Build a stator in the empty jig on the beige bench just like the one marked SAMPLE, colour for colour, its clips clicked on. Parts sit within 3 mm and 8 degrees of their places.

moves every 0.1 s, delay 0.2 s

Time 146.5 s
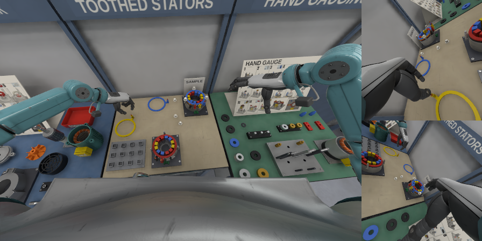C559 R561590327500600500429500570096t515470612i521623613m504624614e616576262 L428628346500600499435499424013t515473624i515433626m506456574e375565269

L497524504501482500500
L501509501
L501502500501499501500
hold
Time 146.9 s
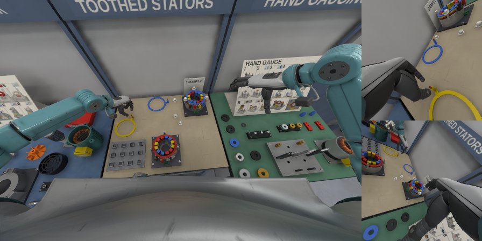C559 R561590327500600500429500570096t515470612i521623613m504624614e616576262 L426637349501600500459500409013t515473624i515433626m506456574e378570268

hold
hold
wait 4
L501509499499500500500
L501518499
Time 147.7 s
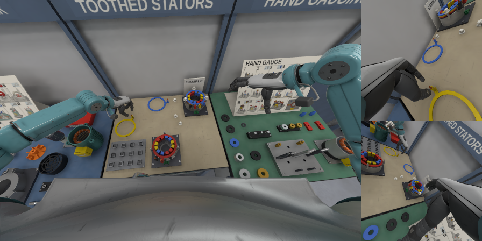C559 R561590327500600500429500570096t515470612i521623613m504624614e616576262 L426638349500600501459500409013t515473624i515433626m506456574e378570268

L501521499
L500519500
L500512500
hold
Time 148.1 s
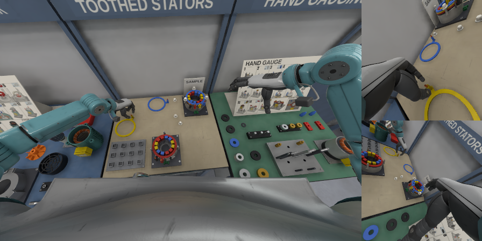C559 R561590327500600500429500570096t515470612i521623613m504624614e616576262 L426644348500600499459499409013t515473624i515433626m506456574e380574268

hold
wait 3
L499500500
hold
hold
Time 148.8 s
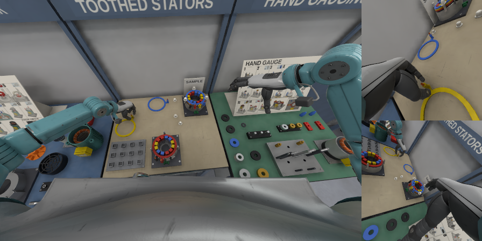C559 R561590327500600500429500570096t515470612i521623613m504624614e616576262 L426647348500600500459500409013t515473624i515433626m506456574e381574268

hold
Lt500495500i500507500
hold
Li501507499
Lt500496500i501507499
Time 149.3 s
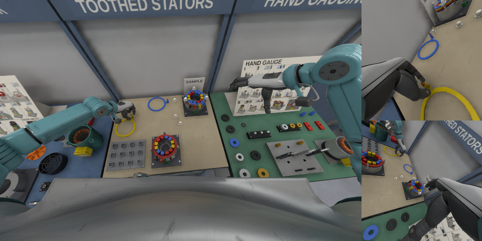C559 R561590327500600500429500570096t515470612i521623613m504624614e616576262 L426647348500600500459500409008t515470624i515438626m506456574e381574268

Lt500496500i501506500
Lt500496500
Lt500499500i500501500
L500500500t501496499i501505498m500500499
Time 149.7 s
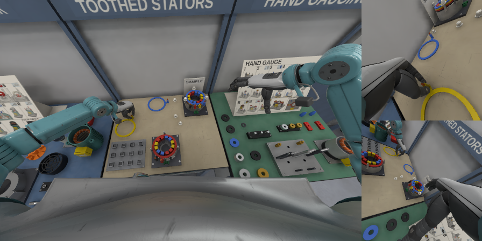C559 R561590327500600500429500570096t515470612i521623613m504624614e616576262 L426646348500600500459500409002t515467625i516443626m506456574e380574268

Lt501492497i501509496m500500497
Lt501490497i502510496
L500499500m500500497
L500497500t501488497i502510497m500500497
L500494500m500500497e497494502
L500491500m500500497
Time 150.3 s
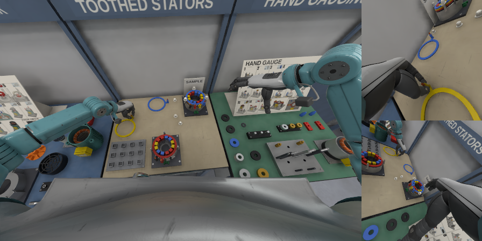C559 R561590327500600500429500570096t515470612i521623613m504624614e616576262 L426646348500600500459500409001t515466624i517445625m506456570e380574268

L500487501
L500484500i501511496m500500497
L500479500
L500475500
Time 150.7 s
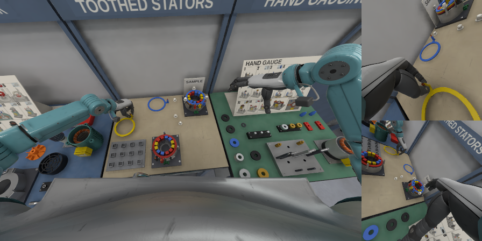C559 R561590327500600500429500570096t515470612i521623613m504624614e616576262 L426641348500600500459500409001t515466624i517444626m506456567e379571268

L500479500m500500497
L500490500
hold
hold
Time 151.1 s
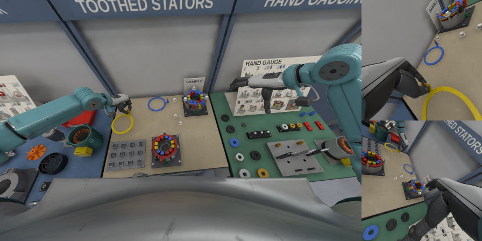C559 R561590327500600500429500570096t515470612i521623613m504624614e616576262 L426633348500600500459500409001t515466625i516445626m506456564e376568268

hold
L507483492499516500500
L515469483499532500500
L523472473499538500500
